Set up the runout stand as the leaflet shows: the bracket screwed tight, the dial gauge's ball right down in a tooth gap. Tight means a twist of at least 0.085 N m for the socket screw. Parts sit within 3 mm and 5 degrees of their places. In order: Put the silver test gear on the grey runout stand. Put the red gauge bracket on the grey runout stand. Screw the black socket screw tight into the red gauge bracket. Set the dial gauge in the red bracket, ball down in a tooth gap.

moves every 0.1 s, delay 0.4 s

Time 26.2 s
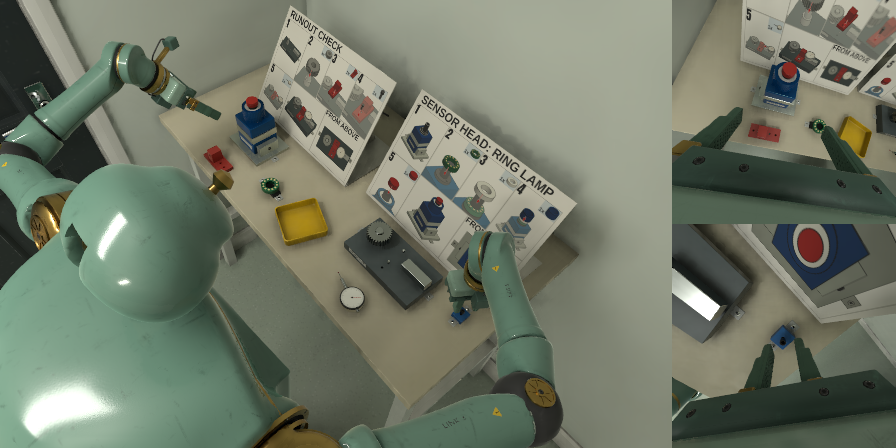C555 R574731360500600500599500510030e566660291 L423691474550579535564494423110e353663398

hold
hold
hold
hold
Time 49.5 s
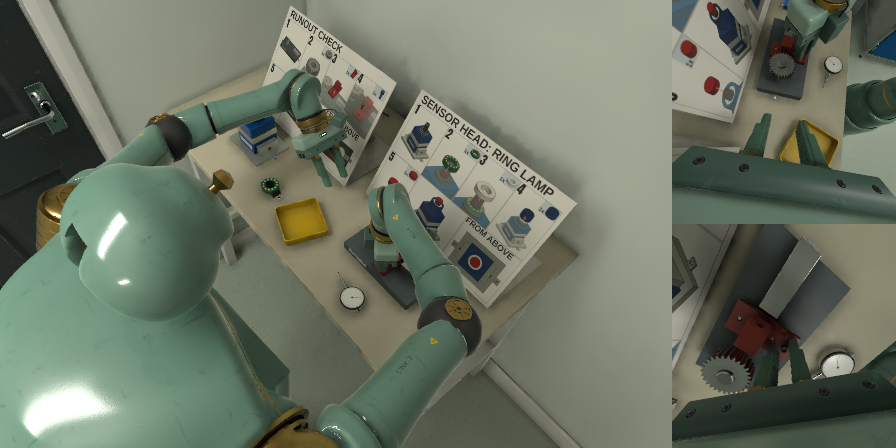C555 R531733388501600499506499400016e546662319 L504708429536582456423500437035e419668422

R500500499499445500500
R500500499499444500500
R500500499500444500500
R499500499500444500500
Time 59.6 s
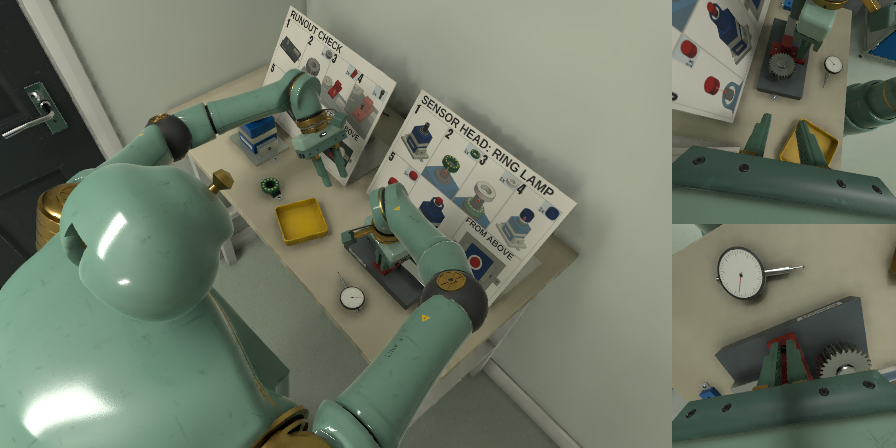C555 R531733388500600499460501592009e545650323 L504708429536582456423500437035e419668421

R500500500501553500500
R500500500501553500500
R500500500500553500500
R499500500500552500500e500509498
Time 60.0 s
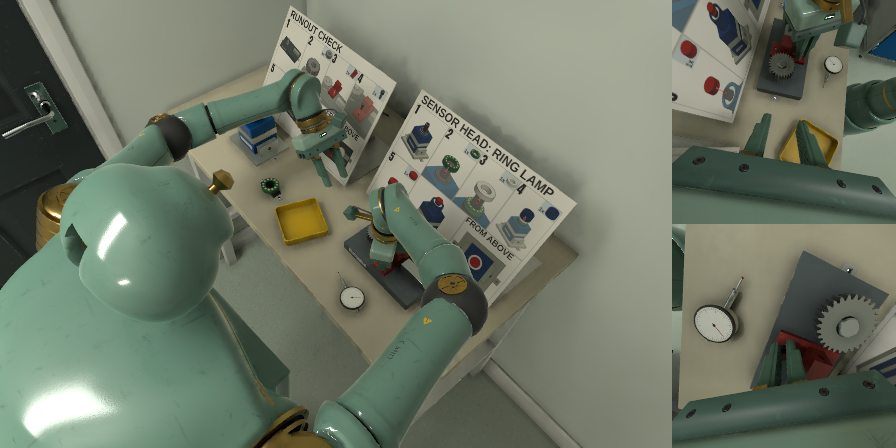C555 R531733388500600499536501593009e546652323 L504708429536582456423500437035e419668421

R499500500501553499500
R499500500501553499500
R499500500501553500500
R499500500501553500500
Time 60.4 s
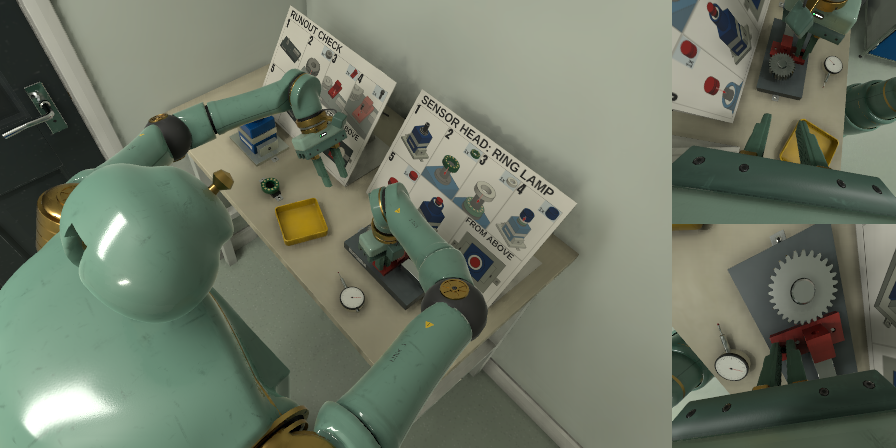C555 R531733388500600499591501541009e546654322 L504708429536582456423500437035e419668421

R499500500501553500500
R499500500500553500500
R499500500500552500500
R499500500501552500500
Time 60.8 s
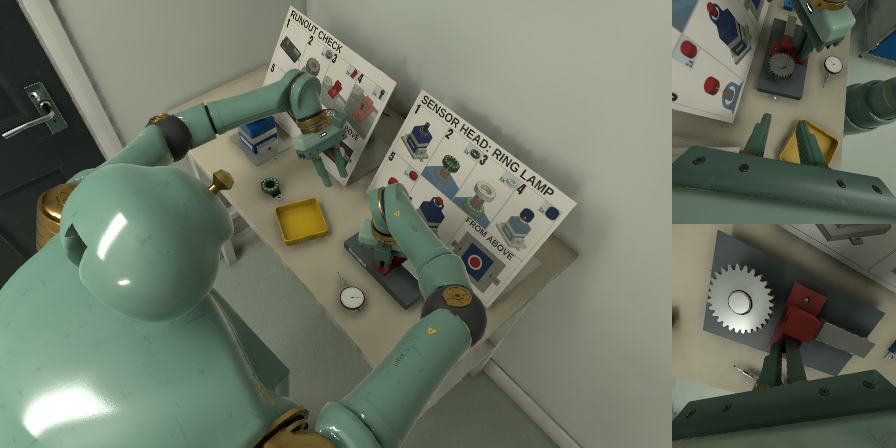C555 R531733388501600499594499465009e546657321 L504708429536582456422500437035e419668421

R499500500501553500500
R499500500501553500500
R499500500501553500500
R499500500501553500500e498513497
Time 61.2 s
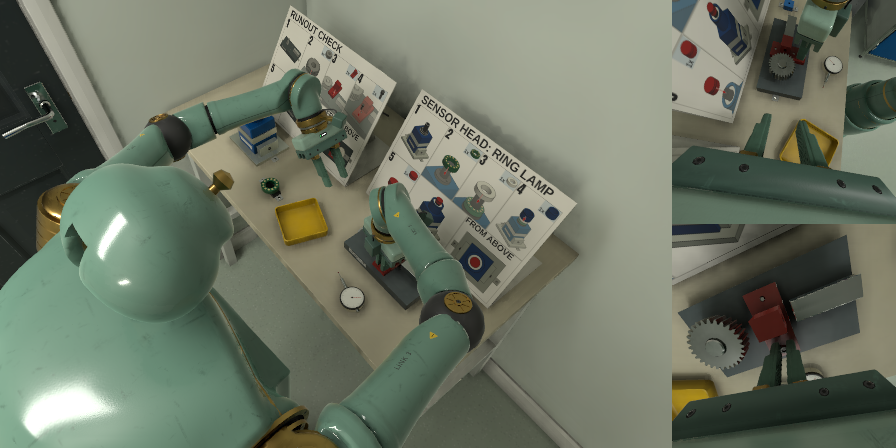C555 R531733387501600499533499406009e546660320 L504708429536582456423500437035e419668422

R499500500501553501500
R499500500501553500500
R499500500501553500500
R498500500501552500500
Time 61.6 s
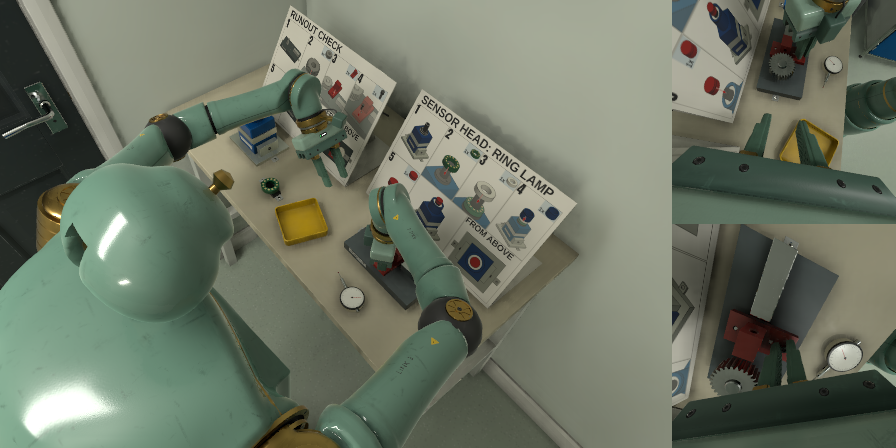C555 R531733387501600499466500406009e546663319 L504708429536582456423500437035e419668422

R498500500501549500500
R498500500500531501500
R498500500500512501500
hold
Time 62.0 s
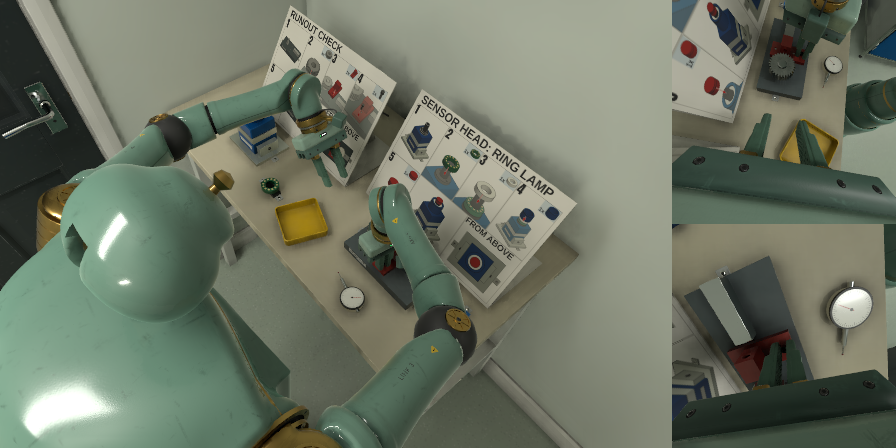C555 R531733387501600499409500458009e545667318 L504708429536582456422500437035e419668422

hold
R499500500500499500514
R499500500500499500508
R499500500500496500500
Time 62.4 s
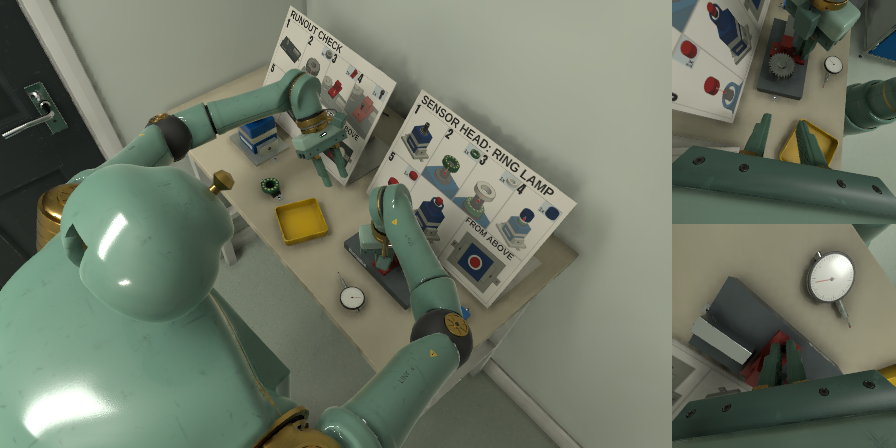C555 R531733387501600499400500494009e544670318 L504708429536582456423500437035e419668422

R499500500500478500500
R499500500500457501500
R500500499500447500500
R501500499500446500500
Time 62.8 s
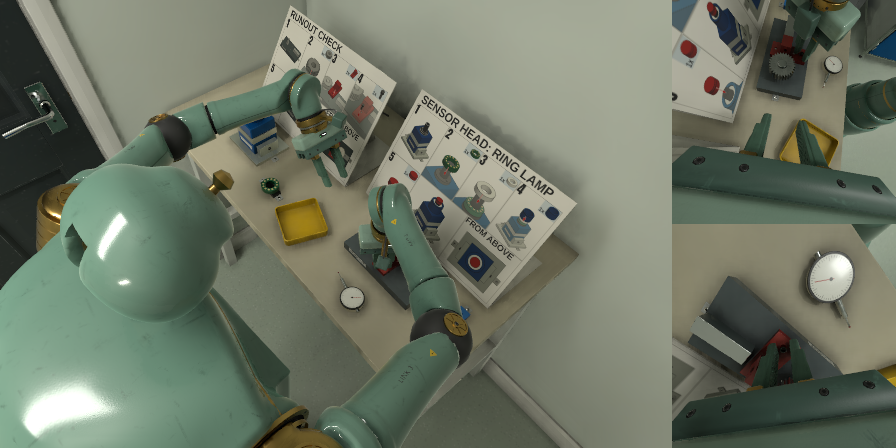C555 R531733388501600499400501492017e544670318 L504708429536582456423500437035e419668422

R501500499499446500500
R500500499499447500500
R500500499500447500500
R500500499500446500500
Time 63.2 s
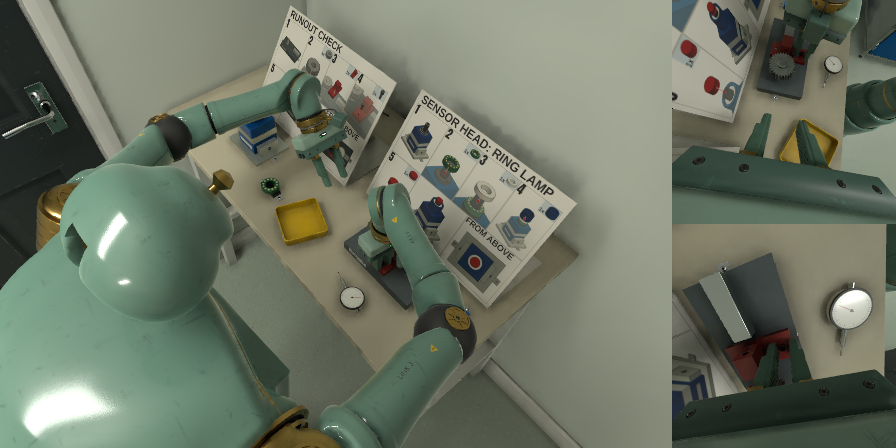C555 R531733388501600499422500437017e545667318 L504708429536582456423500437035e419668422

R500500500500446500500
R500500500500446500500
R499500500500446500500
R499500499499446500500
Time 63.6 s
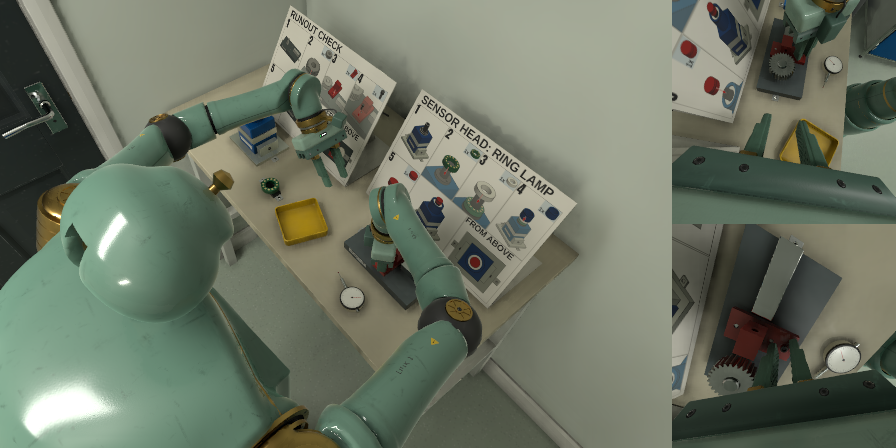C555 R531733388500600499490499401017e546663319 L504708429536582456422500437035e419668422

R500500499499446500500
R500500499500447500500
R500500499500446500500
R500500499500446500500
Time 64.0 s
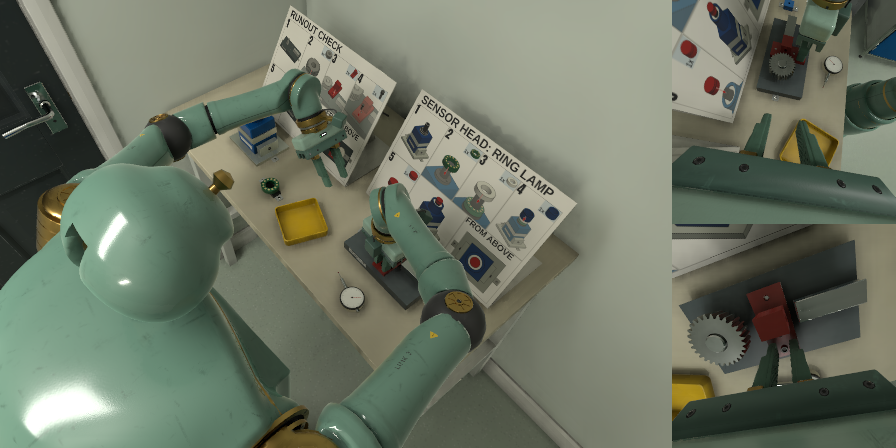C555 R531733388500600500564500423017e546659320 L504708429536582456423500437035e419668422

R499500500500446500500
R499500500500446500500
R500500499499446500500e499498501
R501500499499446500500
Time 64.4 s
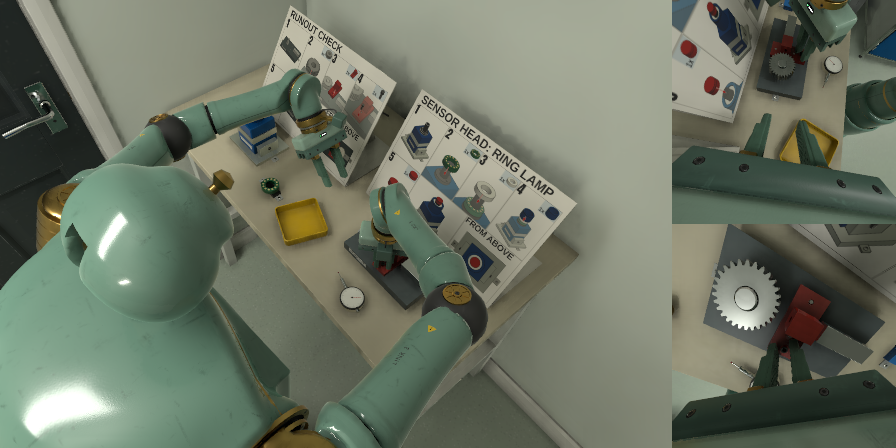C555 R531733388500600499600500492017e546656321 L504708429536582456423500437035e419668422

R501500499500447500500
R500500500500446500500
R500500499499446500500
R500500499499446500500
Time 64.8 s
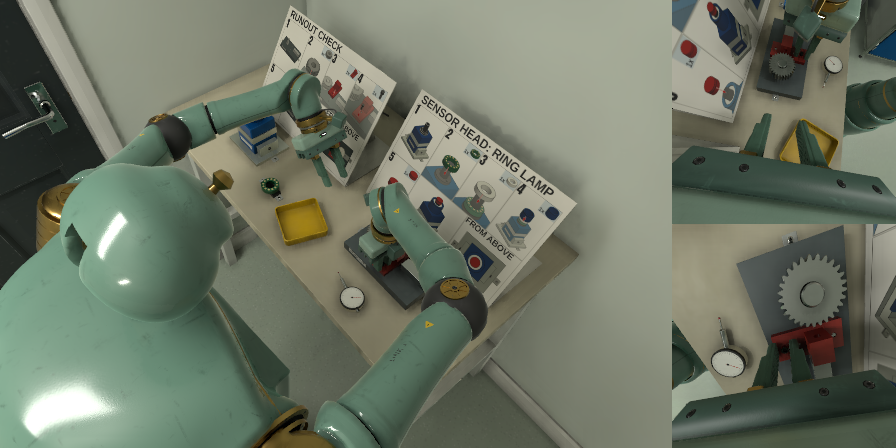C555 R531733388500600499568501573017e546653322 L504708429536582456423500437035e419668422

R500500500500446500500
R499500500500446500500
R499500500499446500500
R499500499499450500500
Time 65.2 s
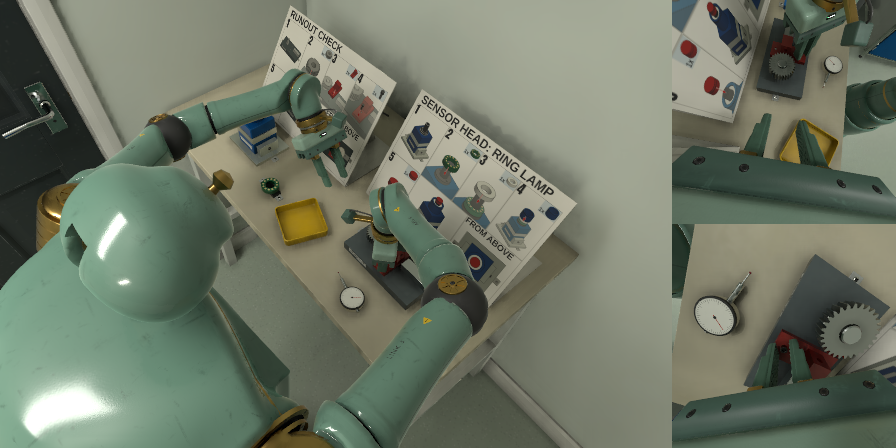C555 R531733387500600499496501600017e546651323 L504708429536582456423500437035e419668422

R499500499500468500500
hold
hold
R500500499499500500483
